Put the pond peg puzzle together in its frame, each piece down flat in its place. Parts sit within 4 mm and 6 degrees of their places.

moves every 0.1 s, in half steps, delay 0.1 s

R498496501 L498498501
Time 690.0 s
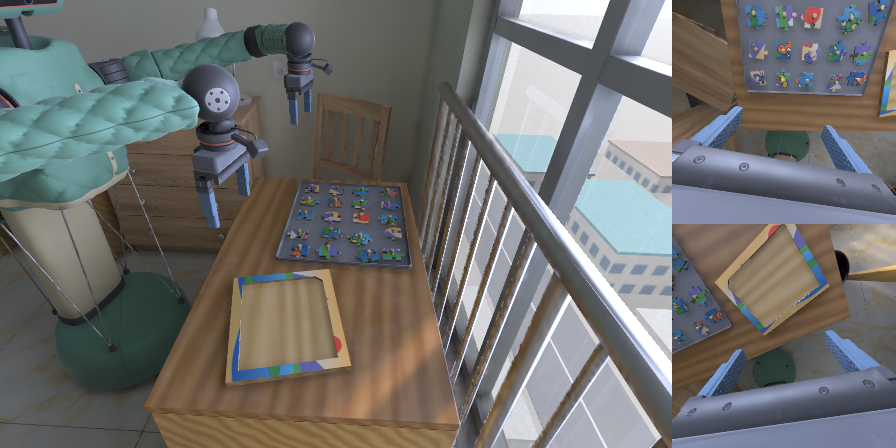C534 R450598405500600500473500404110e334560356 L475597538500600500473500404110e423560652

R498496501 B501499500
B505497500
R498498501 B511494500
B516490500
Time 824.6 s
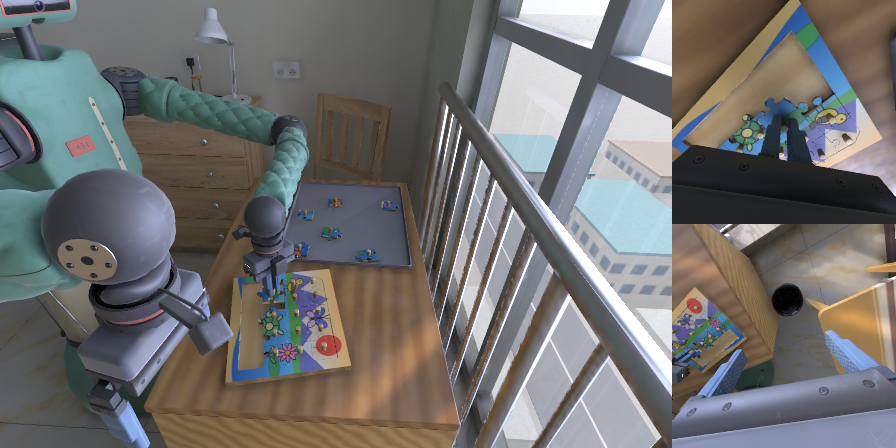C534 R457598311500600500473500404110e332566316 L465664415500600500570500572010e462610542

hold
hold
L500496504
hold
L500496504
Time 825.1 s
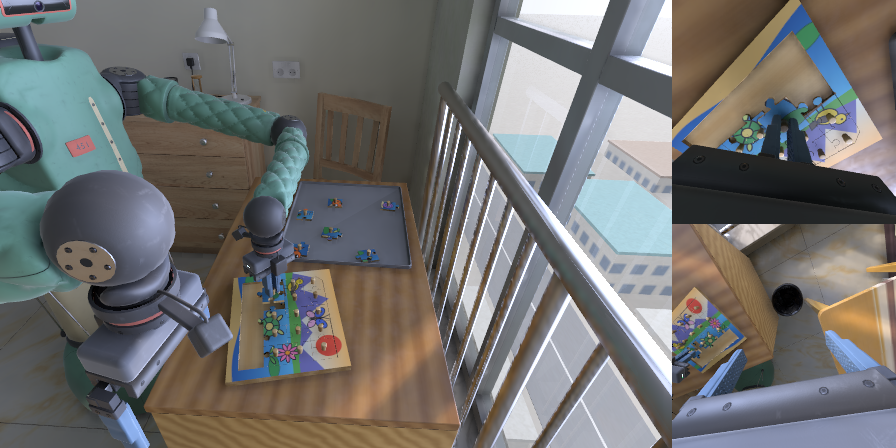C534 R457598310500600500473500404110e332566316 L465664416500600500570500572010e462610543

hold
hold
L498498501
L498508501
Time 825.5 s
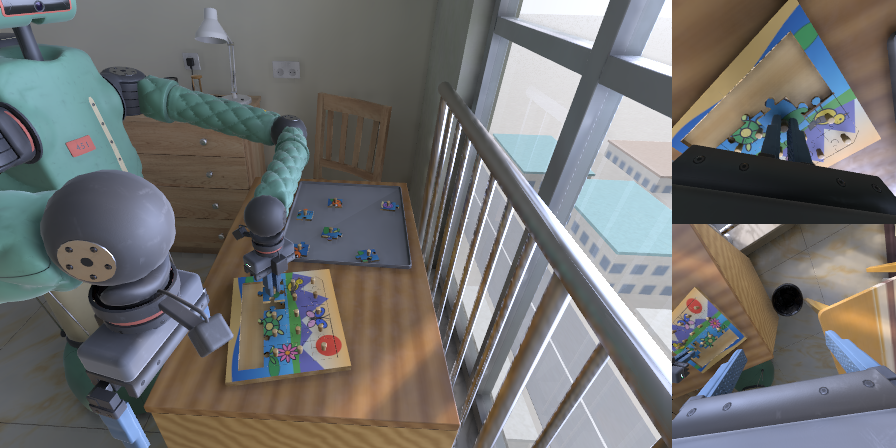C534 R457598310500600500473500404110e332566316 L465664416500600500570500572010e462610543

L496518501
L496520501
L499514503
L499508503
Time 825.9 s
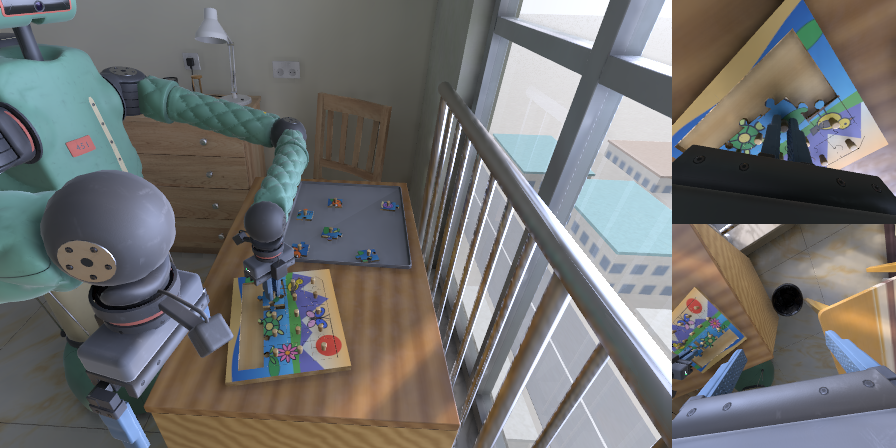C534 R457598310500600500473500404110e332566316 L464668416500600500570500572010e462612543

L499502503
L498500501
hold
hold
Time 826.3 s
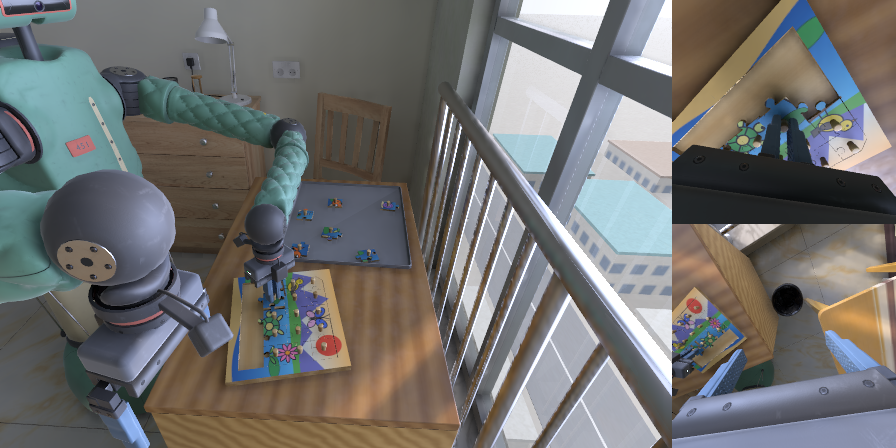C534 R457598310500600500473500404110e332566316 L465669416500600500570500572010e462613543

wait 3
L499500503
L498502501
L498502501
hold
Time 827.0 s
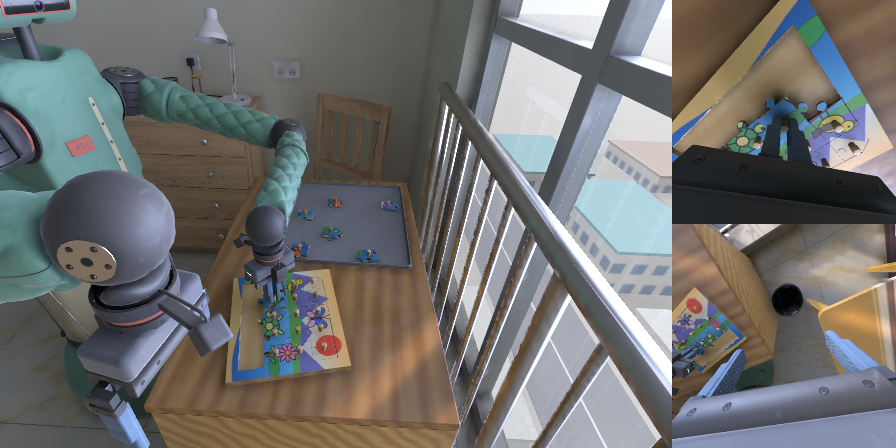C534 R457598310500600500473500404110e332566316 L465670415500600500570500572010e462613543

hold
L497500503
hold
hold
hold
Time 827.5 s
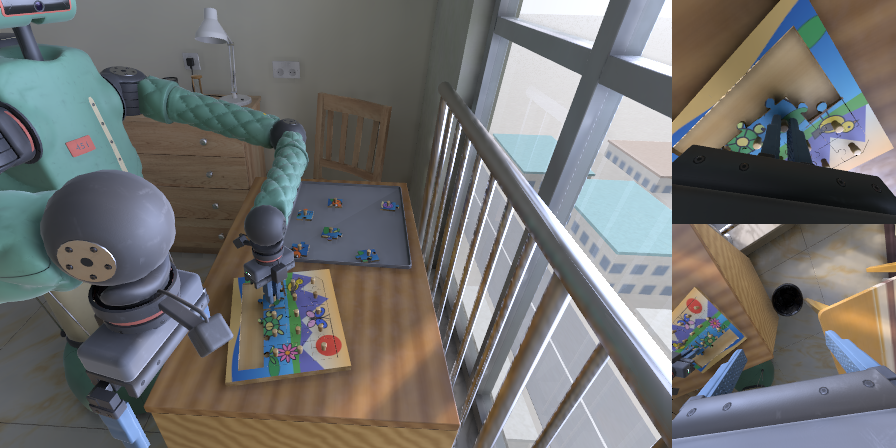C534 R457598310500600500473500404110e332566316 L464670416500600500570500572010e462613543

hold
hold
hold
L499498503
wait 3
L497498503
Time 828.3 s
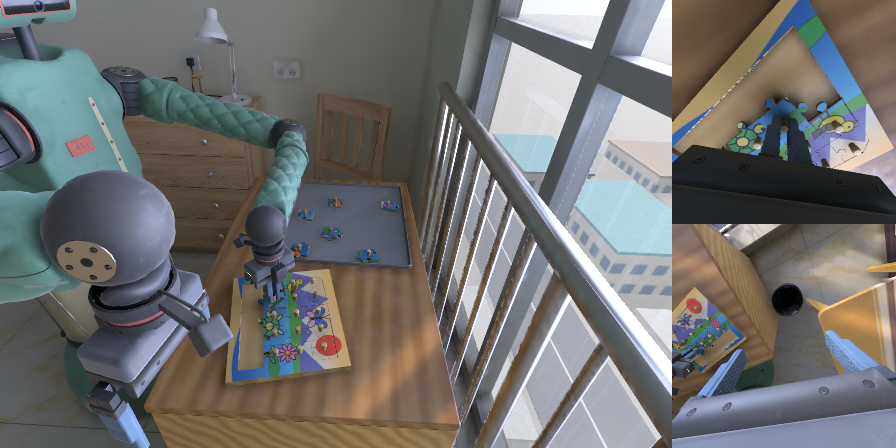C534 R457598310500600500473500404110e332566316 L464670416500600500570500572010e462614543

hold
L498498501
hold
hold
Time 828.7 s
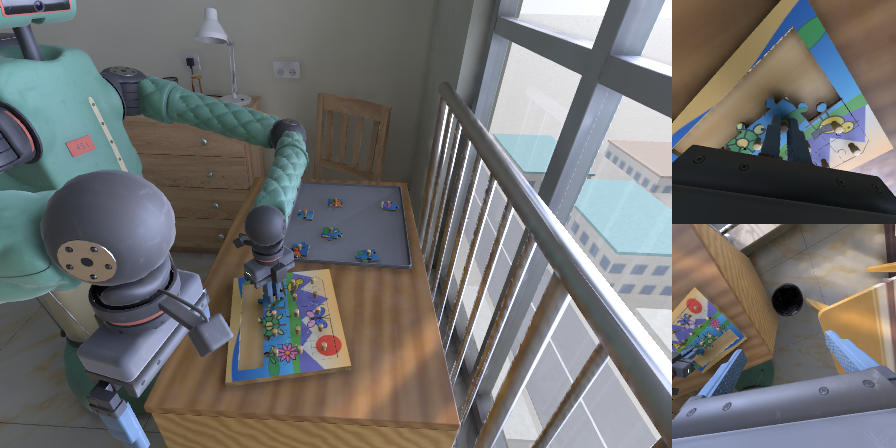C534 R457598310500600500473500404110e332566316 L464670416500600500570500572010e462613543

L499500503
hold
hold
hold
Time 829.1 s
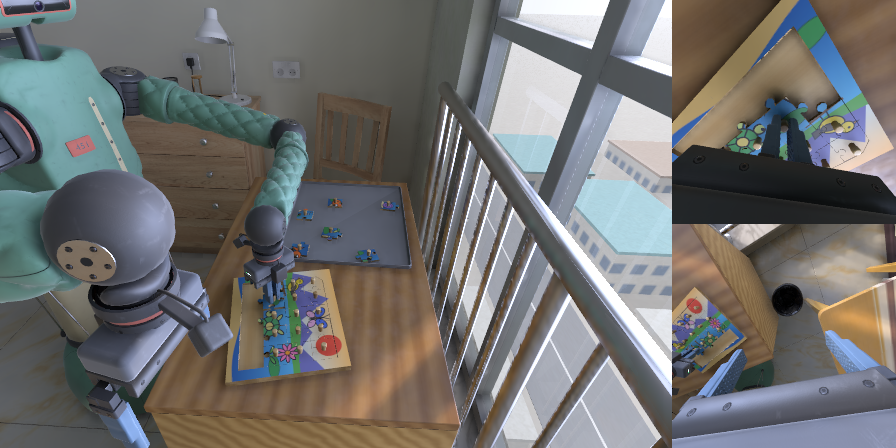C534 R457598310500600500473500404110e332566316 L464670416500600500570500572010e462614543

hold
L501498502500502500500
hold
L501498504
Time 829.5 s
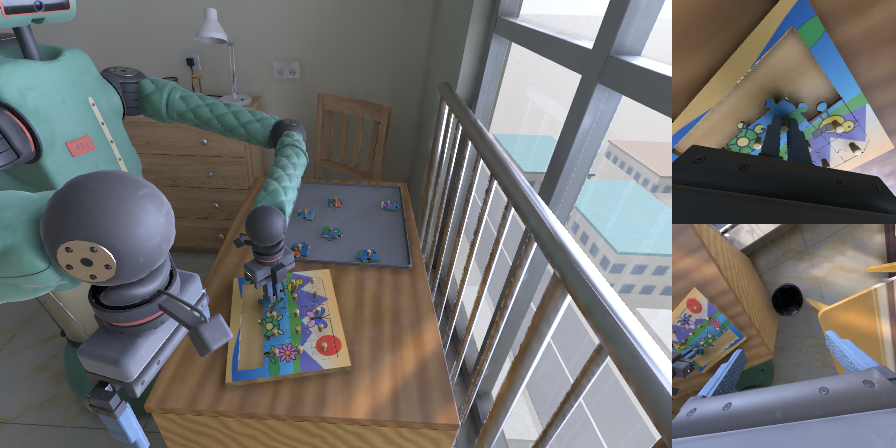C534 R457598310500600500473500404110e332566316 L465670416500600500570500571010e462614543

L498498505
L497498503
L496498500
hold
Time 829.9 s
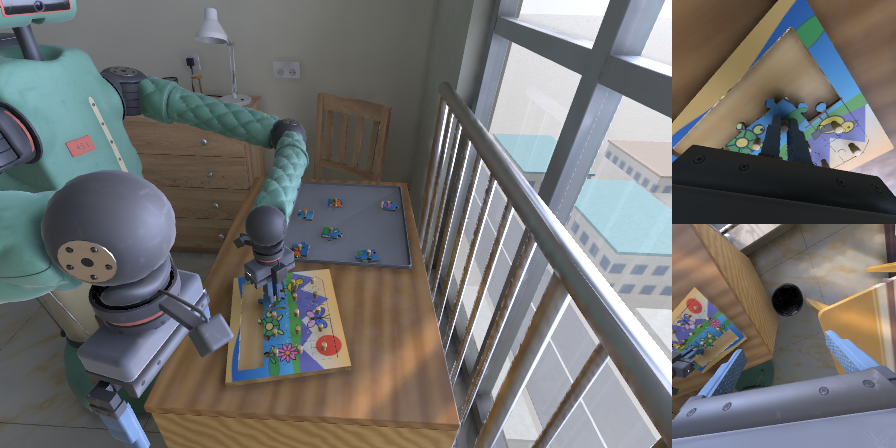C534 R457598310500600500473500404110e332566316 L464670416500600500570500571010e462614543

L500496500
L501496502
hold
hold
L499500503
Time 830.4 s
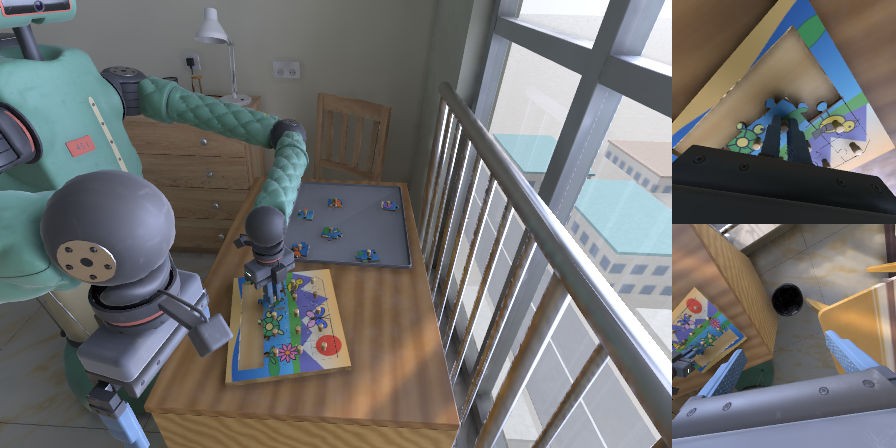C534 R457598310500600500473500404110e332566316 L465670416500600500570500571010e462614543

L499504503
L499506503
L499504503
hold
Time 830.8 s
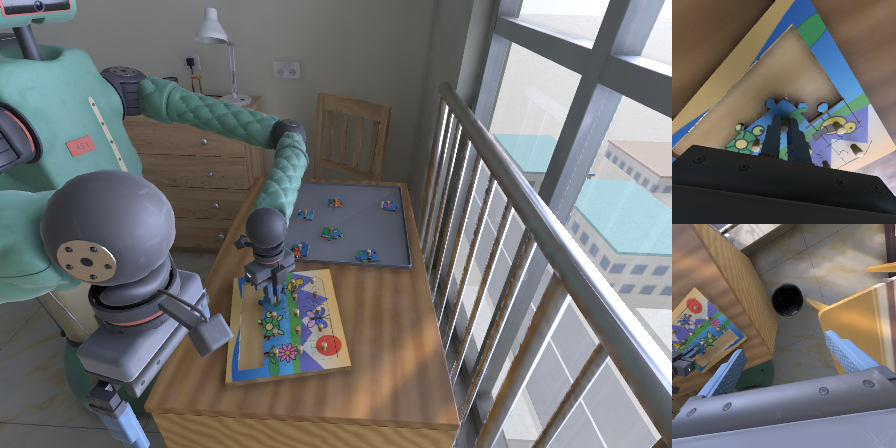C534 R457598310500600500473500404110e332566316 L465671416500600500570500571010e461614543

hold
L497498503500500500516
hold
L499498503
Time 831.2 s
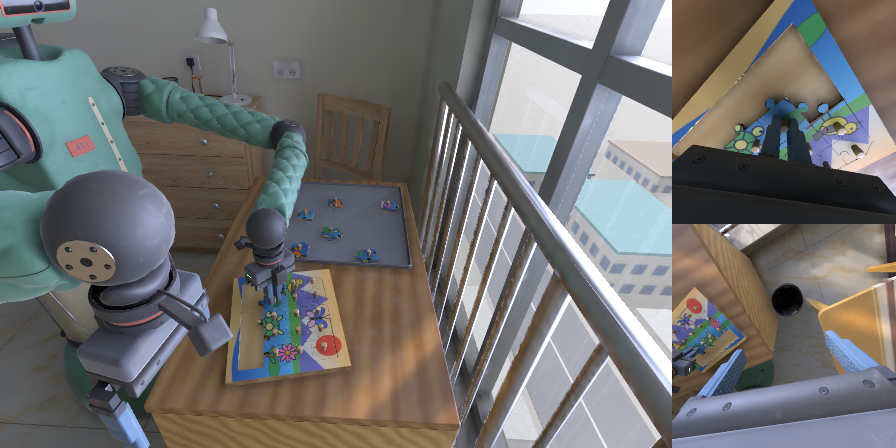C534 R457598310500600500473500404110e332566316 L465672416500600500570500571016e461614543

hold
L498486501
L498466501
L501452513
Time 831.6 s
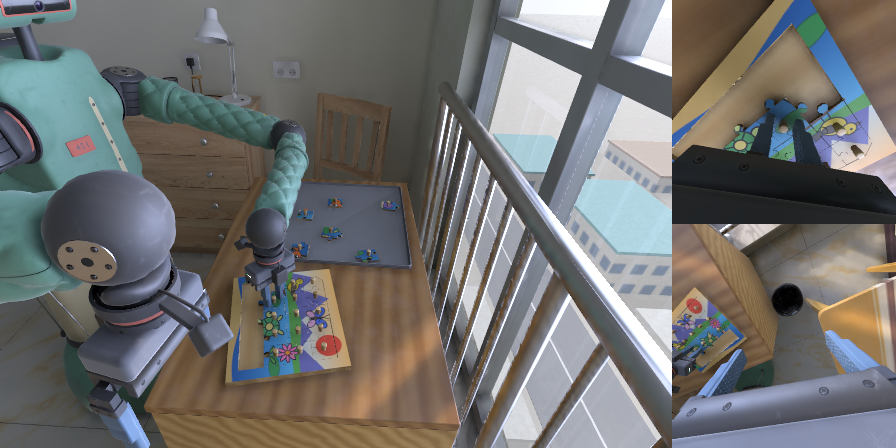C534 R457598310500600500473500404110e332566316 L465671416500600500570500571026e461614543

L502448532500504500500
L507458564500508500500
L511476597500512500500
L515490623500514500500
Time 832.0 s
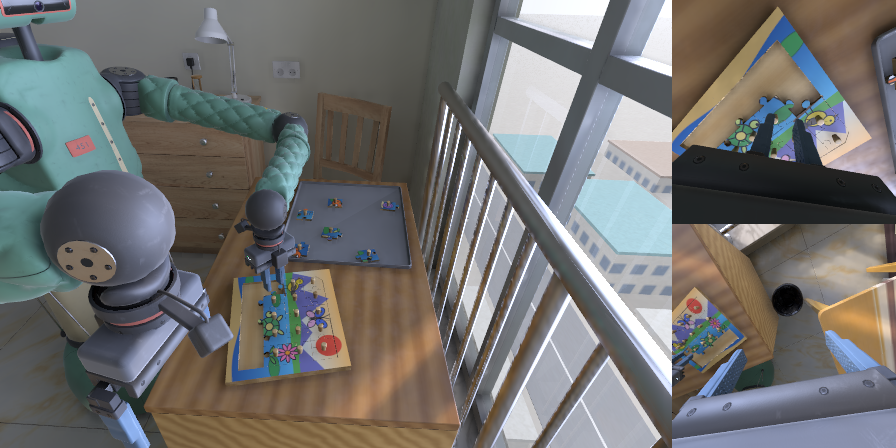C534 R457598310500600500473500404110e332566316 L465662422500600500572500569026e463609549

L515496634500516500500
L516498636500516500500
L516498636500516500500
L515498634501516502500
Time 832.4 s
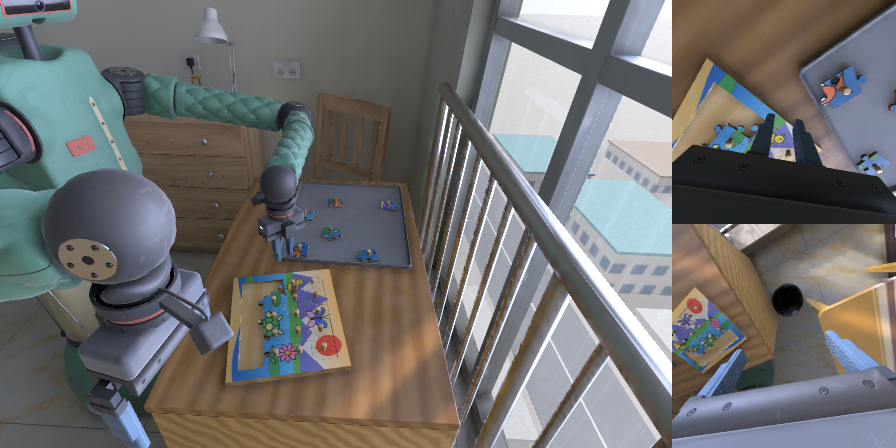C534 R457598311500600500473500404110e332566316 L469661449500600499580500561026e463608576

L515498634503516501500
L515500634502516499500
L515500634500516500500
L516504636500516500500e458490614
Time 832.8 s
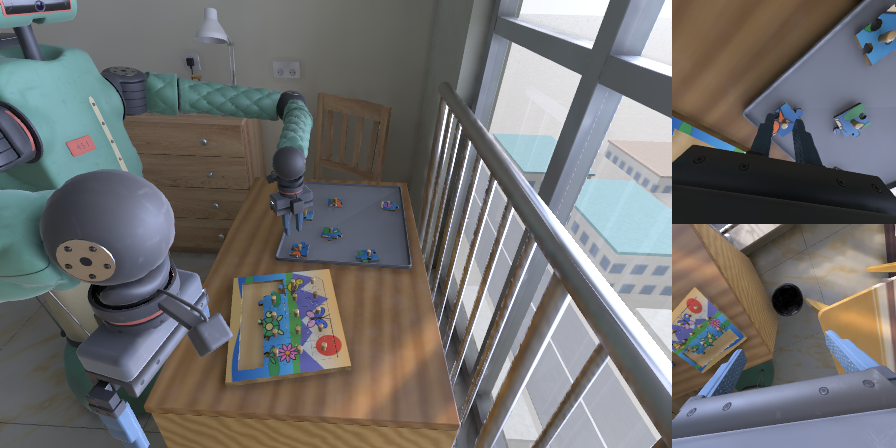C534 R457598310500600500473500404110e332566316 L472661478501600500586500551026e458607604

L516510631500516500500
L516514619501514502500
L511518603501512502500
L509514576500510500500
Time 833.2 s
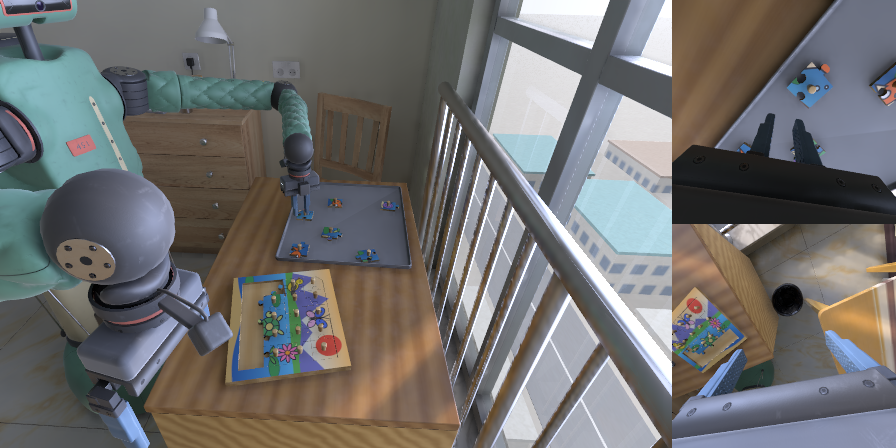C534 R457598311500600500473500404110e332566316 L476663505500600500592500540026e447605629

L504510548
L502504521502502499500
hold
L499498503
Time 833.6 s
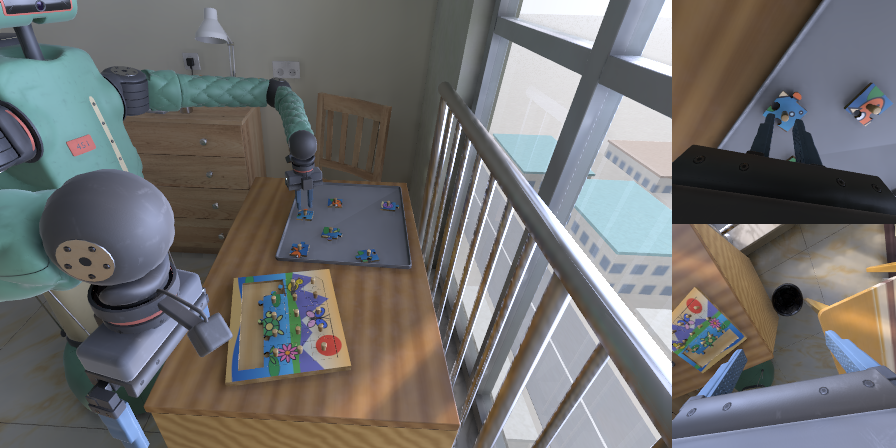C534 R457598310500600500473500404110e332566316 L477666516500600500593500536026e442605638

hold
hold
L499504503
L501514502
